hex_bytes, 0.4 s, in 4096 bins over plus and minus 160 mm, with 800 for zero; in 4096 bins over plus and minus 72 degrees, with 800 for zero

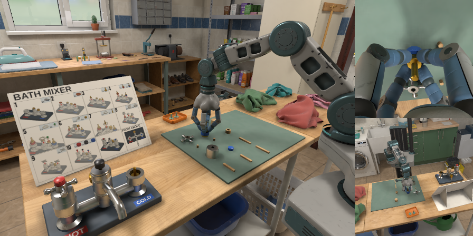R 127 422 839, 0 100 0, -31 0 -95, 17, tips 0 -18 157, 19 0 157, 0 18 157, -17 0 157. Base. Camera 478, 1 41 91, 100 -2 0

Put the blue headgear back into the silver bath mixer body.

7C58D748E8007FE797FCF800800800800800800800800800800800800800800800
